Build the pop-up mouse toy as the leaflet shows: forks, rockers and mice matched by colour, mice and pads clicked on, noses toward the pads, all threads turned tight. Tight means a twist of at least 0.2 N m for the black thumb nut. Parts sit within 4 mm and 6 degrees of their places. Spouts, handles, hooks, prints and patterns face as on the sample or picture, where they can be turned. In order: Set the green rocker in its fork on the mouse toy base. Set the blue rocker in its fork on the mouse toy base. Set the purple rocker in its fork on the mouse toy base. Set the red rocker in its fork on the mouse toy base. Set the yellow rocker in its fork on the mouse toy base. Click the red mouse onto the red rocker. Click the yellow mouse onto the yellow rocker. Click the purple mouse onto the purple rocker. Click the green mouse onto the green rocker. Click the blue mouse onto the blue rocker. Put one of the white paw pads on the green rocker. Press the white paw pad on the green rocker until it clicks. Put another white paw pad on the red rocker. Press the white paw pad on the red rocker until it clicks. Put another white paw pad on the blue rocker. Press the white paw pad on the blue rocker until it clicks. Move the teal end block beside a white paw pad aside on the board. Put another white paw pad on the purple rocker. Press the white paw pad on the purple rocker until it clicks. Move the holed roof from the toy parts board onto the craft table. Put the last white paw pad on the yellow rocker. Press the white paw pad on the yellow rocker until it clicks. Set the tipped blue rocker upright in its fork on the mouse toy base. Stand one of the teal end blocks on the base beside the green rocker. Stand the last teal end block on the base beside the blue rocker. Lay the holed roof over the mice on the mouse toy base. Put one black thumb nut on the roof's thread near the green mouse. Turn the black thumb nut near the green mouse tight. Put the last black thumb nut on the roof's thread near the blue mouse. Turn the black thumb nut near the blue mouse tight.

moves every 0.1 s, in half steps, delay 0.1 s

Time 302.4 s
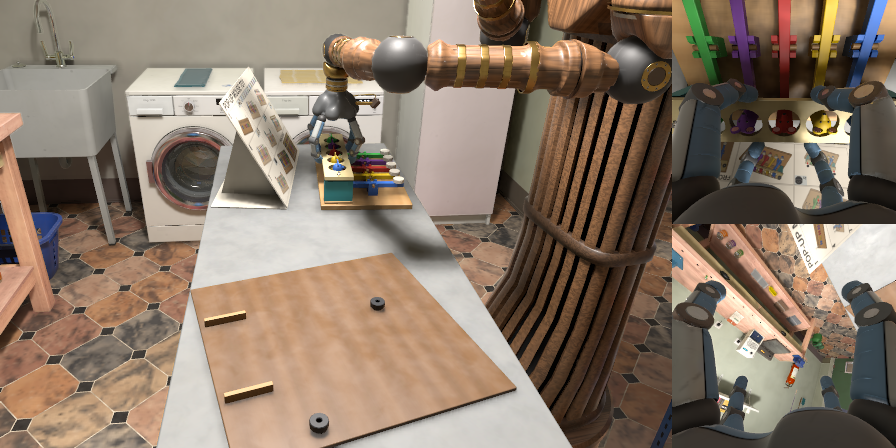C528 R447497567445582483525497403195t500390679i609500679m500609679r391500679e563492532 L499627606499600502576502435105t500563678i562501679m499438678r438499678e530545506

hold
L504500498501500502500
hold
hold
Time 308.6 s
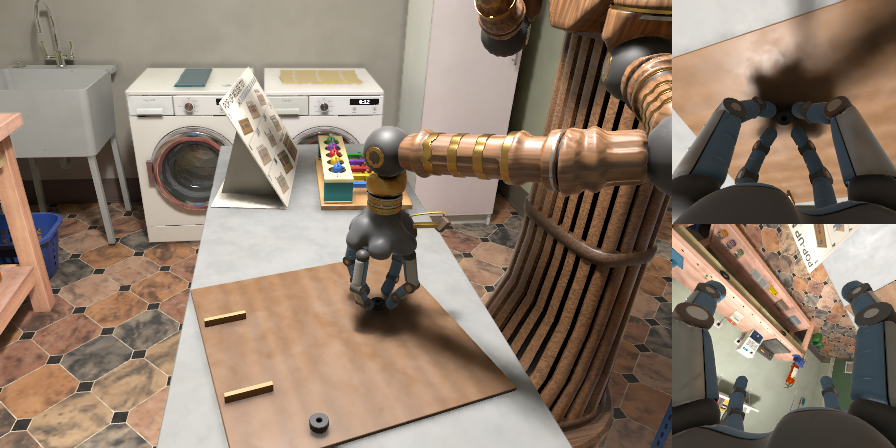C528 R447497567445582483525497403195t500390679i609500679m500609679r391500679e563491532 L520642452500600500578500438038t500529679i529500679m500471679r471500679e605548396

Lt500498499i497500499m500503499r504500498
L502502504t500494497i491500496m500509496r509500496
Lt500490495i486500493m500515493r514500493
L501500502t500489495i484500492m500516492r516500492
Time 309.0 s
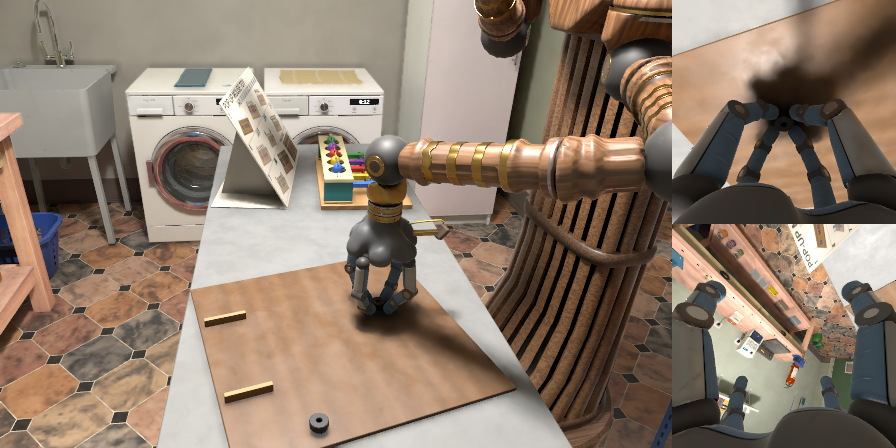C528 R447496567445582483525497403195t500390679i609500679m500609679r391500679e563491533 L520644452500600500578500438027t500524678i523500678m500477678r478500678e605550396

hold
hold
hold
L502474504r514501493
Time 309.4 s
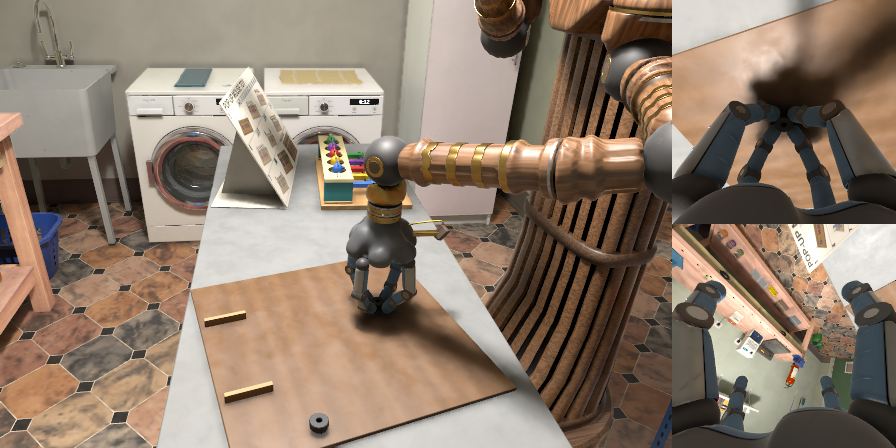C528 R447497567445582483525497403195t500390679i609500679m500609679r391500679e563491533 L520644452500600500578500438022t500521677i521500677m500479677r480499677e605550396

L501446506
L499418516
Re496504500 L498402529e483446506
L497414550e470448512
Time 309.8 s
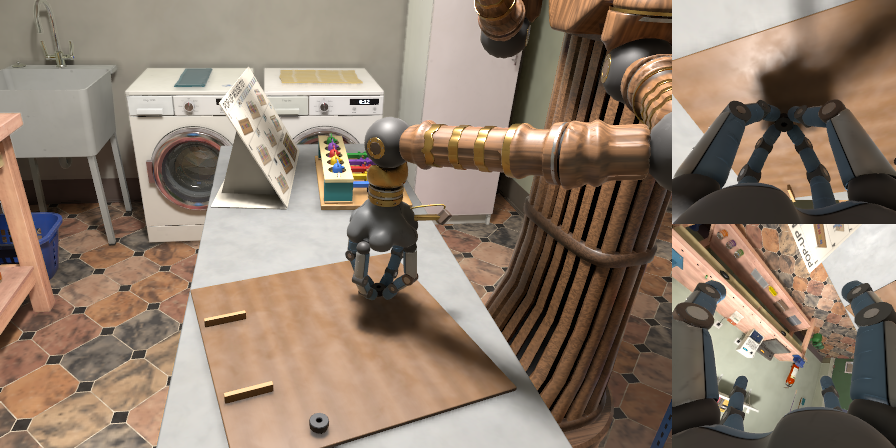C528 R447497567445582483525497403195t500390679i609500679m500609679r391500679e563491533 L520634453500600500578501438022t500521677i521500677m500479677r480500677e605545396

L492438568
L489466585
L488484601e426500535
L486490617e415494544
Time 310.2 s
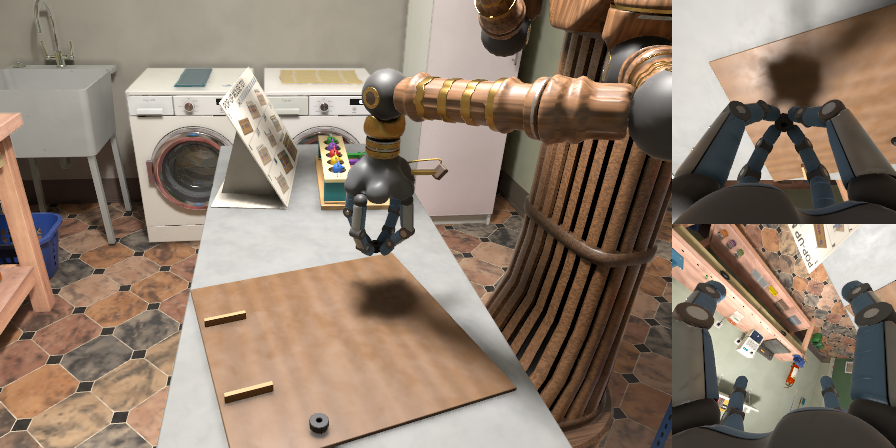C528 R447496567445582483525497403195t500390679i609500679m500609679r391500679e563491532 L519620464500600500578500438022t500521677i521500677m500480677r480500677e597537399

L487488628500502500500
L487486632
L487488632e403502572
L484488631e408498577
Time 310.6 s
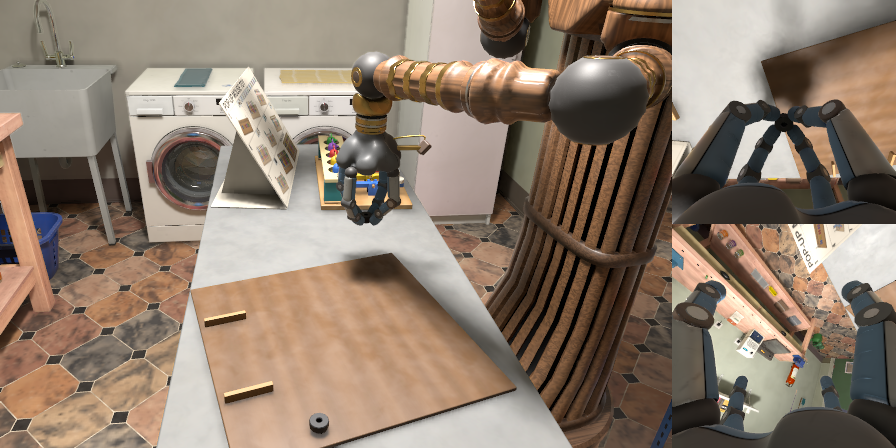C528 R447497567445582483525497403195t500390679i609500679m500609679r391500679e563492533 L515618494500600500578500437022t500521677i521500677m500480677r480500677e576536411

L484488631e411500584
L487488632e417502587
L487488632501502502500e423502594
L484488631e428500600
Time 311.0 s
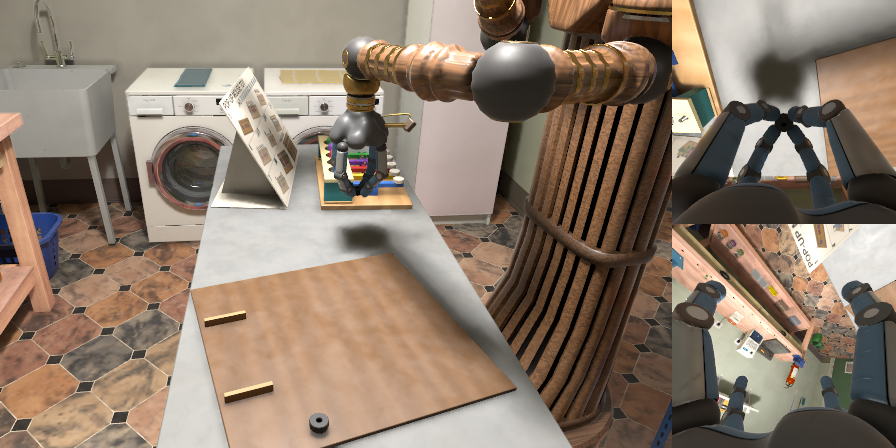C528 R447497567445582483525497403195t500390679i609500679m500609679r391500679e563491532 L511615523500600500578499437022t500521677i521500677m500480677r480500677e556534430

L484488631e433504607
L486488630e441502610
L486488630i485498492e447506613
L486488630501502502500e455504616
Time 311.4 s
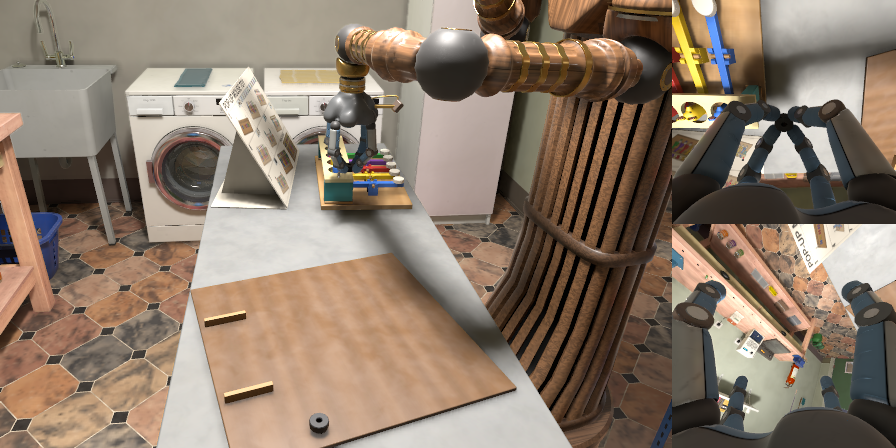C528 R447497567445582483525497403195t500390679i609500679m500609679r391500679e563492532 L508613548500600499578499437022t500521677i521500677m500480677r480500677e541534454

L486488630e462504622
L486488630503502501500e470506620
L486488630e478504618
L485490628e485504624
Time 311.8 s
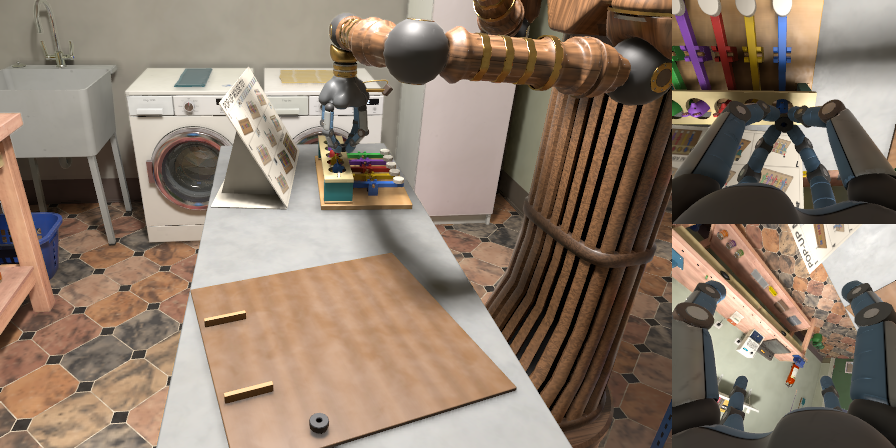C528 R447497567445582483525497403195t500390679i609500679m500609679r391500679e563492532 L505611577501600499577499436022t500521677i521500677m500479677r480500677e532534482

L485488628e493508627
L485488628e502504632
L485488628502502504500e512504629
L485488622e520504628
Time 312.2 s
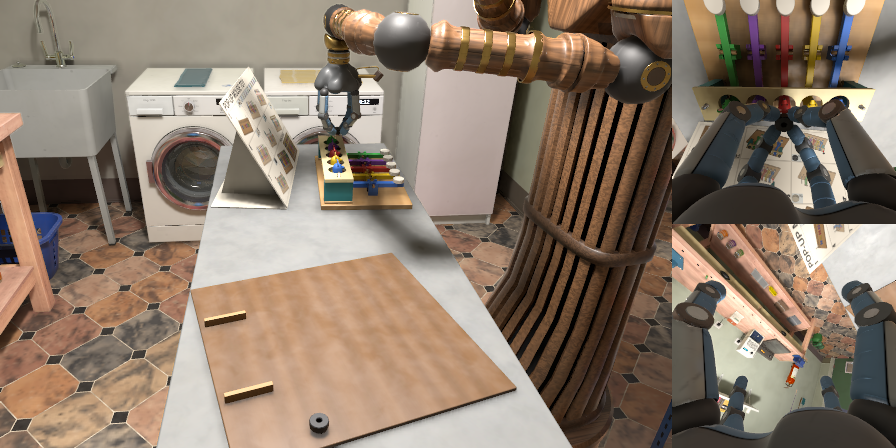C528 R447497567445582483525497403195t500390679i609500679m500609679r391500679e563492532 L501608610501600499577499436022t500521677i521500677m500479677r480500677e531534511

L487490612e527508624
L490490595e531506609
L490492578
L491504557
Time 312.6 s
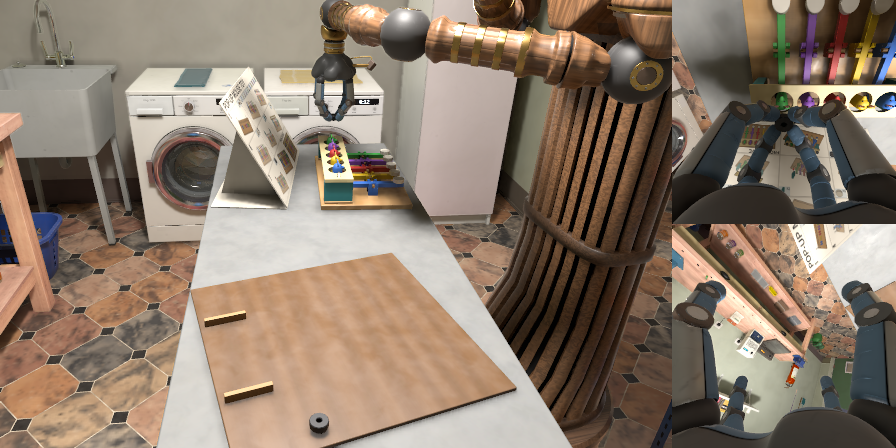C528 R447497568445582483525497403195t500390679i609500679m500609679r391500679e563492532 L498606635501600499576499435022t500521677i521500677m500479677r480500677e537535540

L495520540
L495534522
L497538508
L500524500
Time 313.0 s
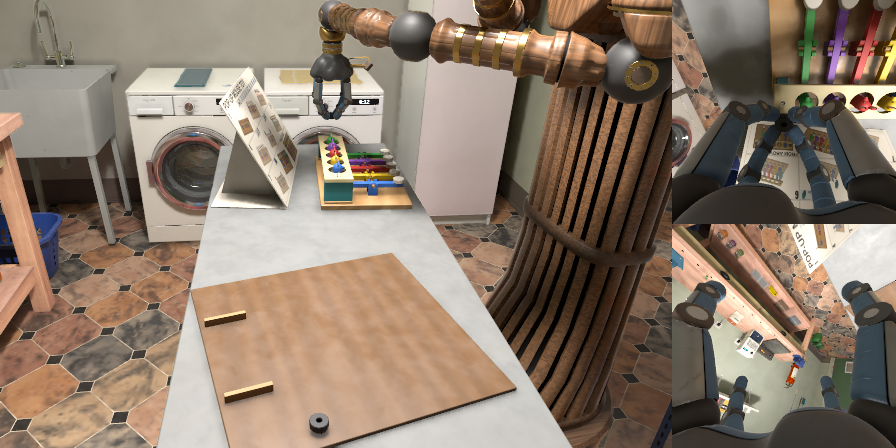C528 R447497567445582483525497403195t500390679i609500679m500609679r391500679e563492532 L496611646500600499576499435022t500521677i521500677m500479677r480500677e543539553

hold
hold
hold
hold
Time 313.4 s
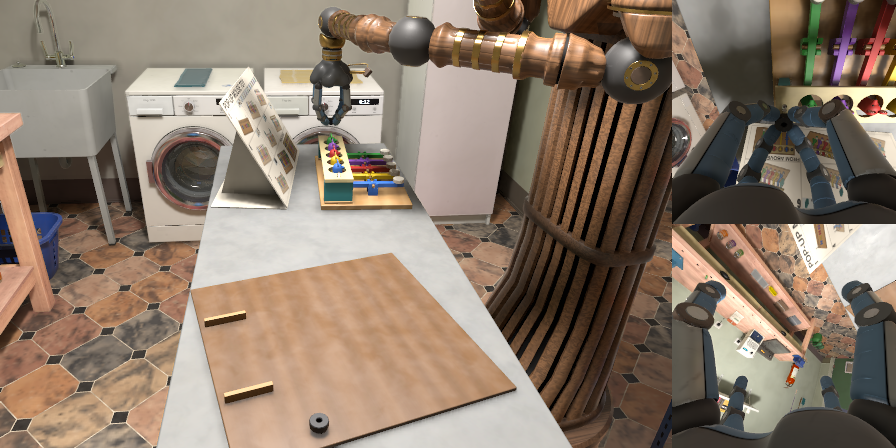C528 R447497567445582483525497403195t500390679i609500679m500609679r391500679e563492532 L496614646500600500576500435022t500521677i521500677m500479677r480500677e543541553

Li486500492
L503498496
L502498495
hold
hold
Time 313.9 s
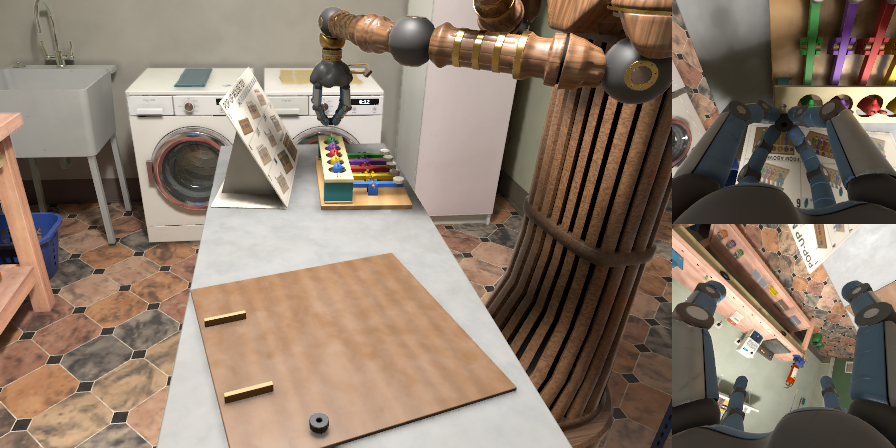C528 R447497567445582483525497403195t500390679i609500679m500609679r391500679e563492532 L496614646500600500576500435022t500521677i521500677m500480677r480500677e542541552

hold
L504512500
L504526500
L504534500e504518509
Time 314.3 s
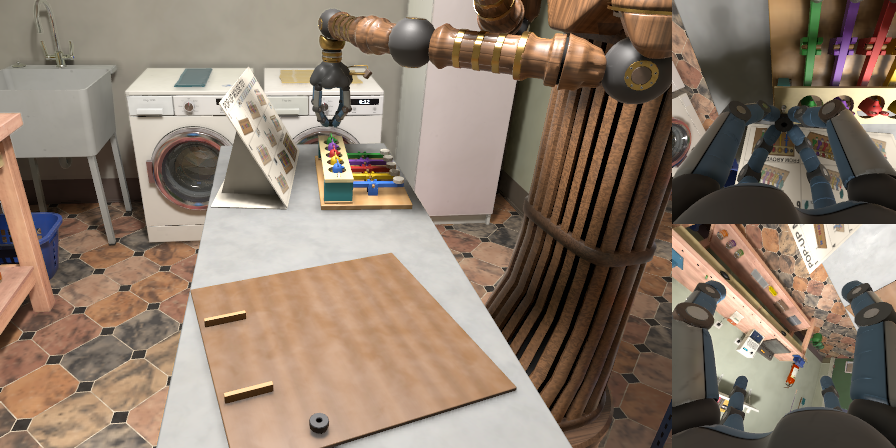C528 R447497567445582483525497403195t500390679i609500679m500609679r391500679e563492532 L496616646500600500576500435022t500521677i521500677m500480677r480500677e542541552

L504530498e502516504
L503524496e500512504
L501518497
L504508498
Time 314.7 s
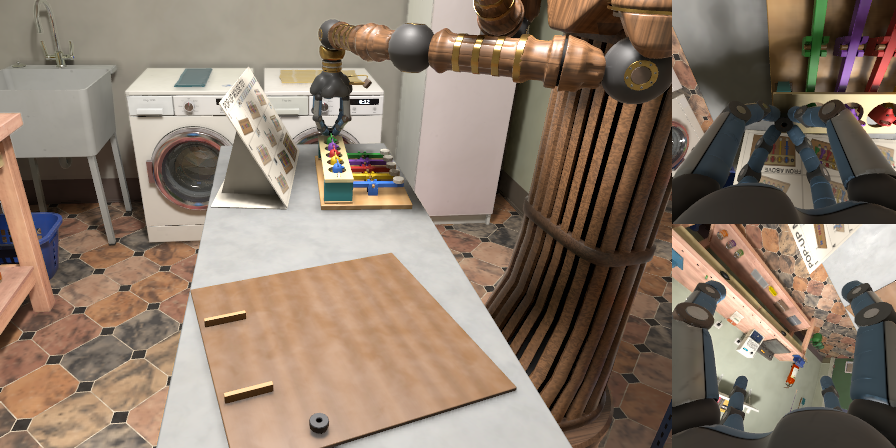C528 R447497567445582483525497403195t500390679i609500679m500609679r391500679e563492532 L496623646500600500576500435022t500521677i521500677m500480677r479500677e543544553

Lt500491495i486499493m499512494r515500492
L504498498
hold
Lt500493497i489499495m499510495r511500494
Lt500498499i496500498m500504498r504500498
L505498497t500501500i501500500m500499500r499500500
Lt500501500i501500500m500499500r499500500
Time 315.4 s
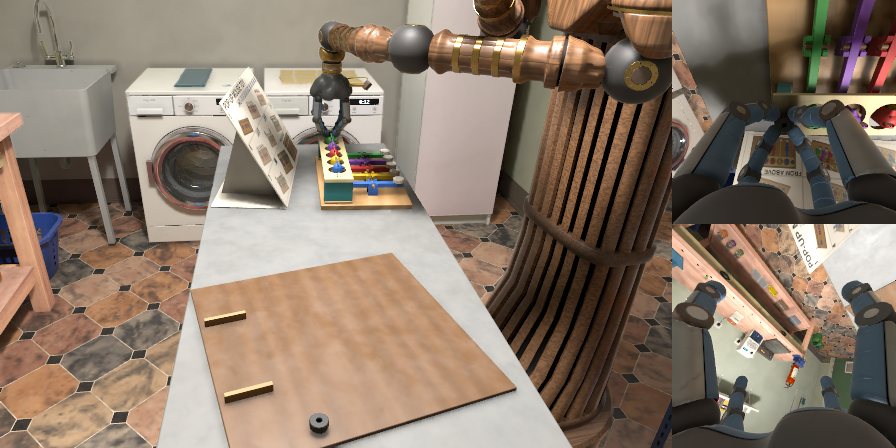C528 R447497567445582483525497403195t500390679i609500679m500609679r391500679e563492532 L496623646500600500576500435023t500521677i522500677m500478677r479499677e543545553

Lt500502500i502500500m500499500r498500500
Lt500503500i502500500m500498500r498501500
Li502500500
Lt500501500m500498499
L502496499
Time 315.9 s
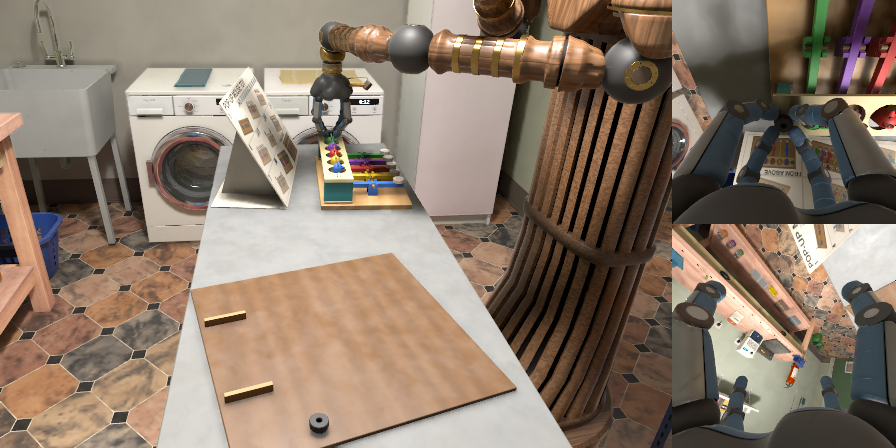C528 R447497567445582483525497403195t500390679i609500679m500609679r391500679e563492532 L496623646500600500576500435030t500525677i524500677m499476678r476500678e542545552

L502488499m500500499
L504480498t500502500i502500500m500498501r497500500
L503476496t500503501i503500501m500497502r496500501
L504476498t500500501i500500501m501498502r501500501
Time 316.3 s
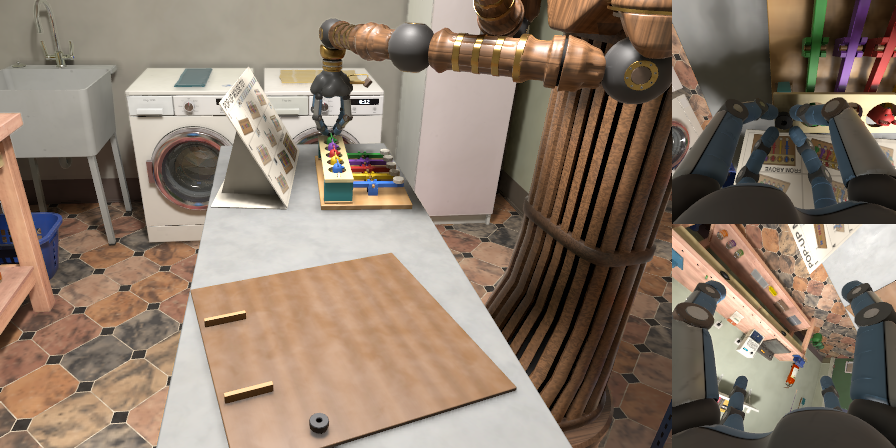C528 R447497567445582483525497403195t500390679i609500679m500609679r391500679e563492532 L496621646500600500576500435032t500526677i526500677m499474677r475500678e542544552

L502484499t500498501i498500501m501502501
Lt500497501i496500501m500504501r504500501
L504496498t500496500i496500500m500505500r505500500
Lt500496500i495500500m500505500r505500500
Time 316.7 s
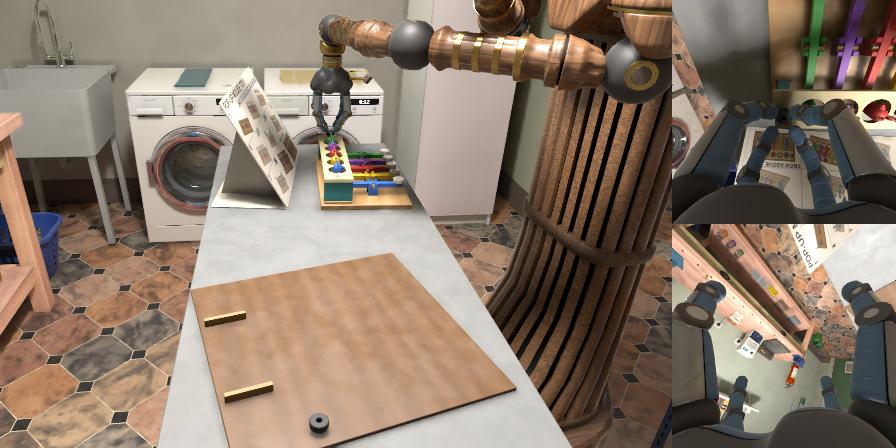C528 R447497567445582483525497403195t500390679i609500679m500609679r391500679e563492532 L496619646500600500576500435029t500524679i524500679m500475679r476500679e542543552

Lt500495500i495500500m500506500r506500500
Li495500500m500505500r505500500
Lt500496501i495500500m500506500r506500500
Lt500495500i494500499m500506499r506500499
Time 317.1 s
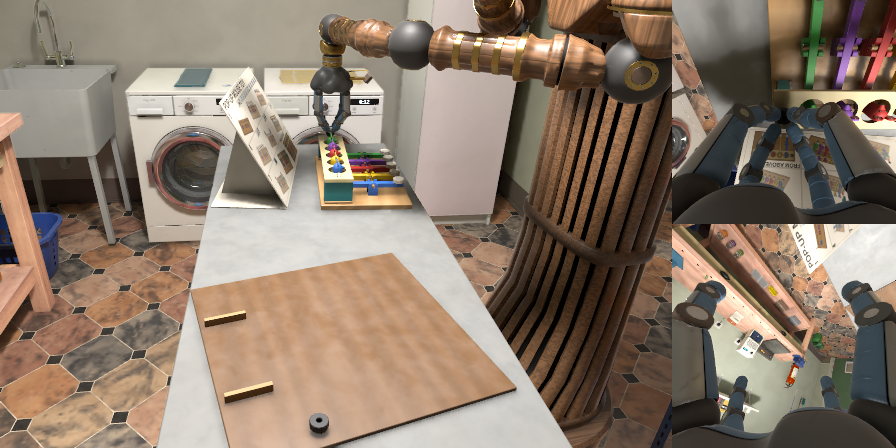C528 R447497567445582483525497403195t500390679i609500679m500609679r391500679e563492532 L496618646500600500576500435018t500519679i519500679m500481679r482500679e542543552

Lt500495500i494500500m500506500r505500500
Lt500498499i499500499m500502499r502500499
Lt500496498i494500497m500506497r506500497
Lt500498500i498500500m500502500r501500500
Lt500497499i495500498m500505498r505500498
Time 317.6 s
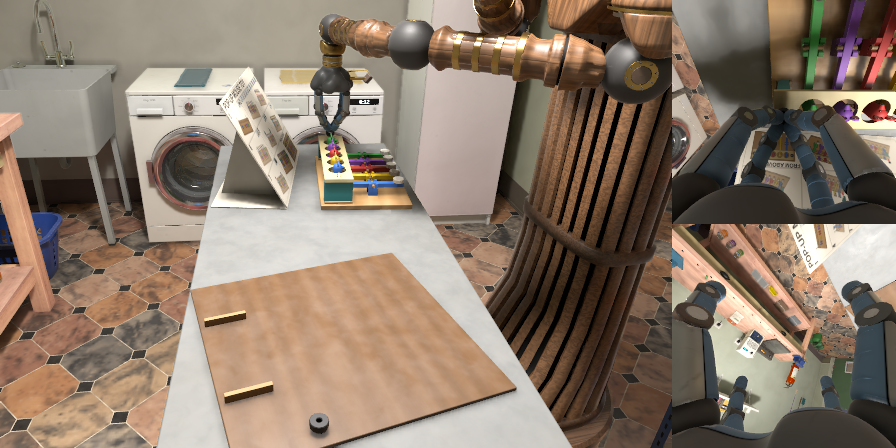C528 R447497567445582483525497403195t500390679i609500679m500609679r391500679e563492532 L496618646500600500576500435008t500514678i513500678m500487678r488500678e542543552

hold
Lt500499500i499500500m500501500r501500500
L504500498500504500500t500498499i497500499m500504498r504500498
L504506498500516500500
L502510499500534500500t500497498i496500497m500505497
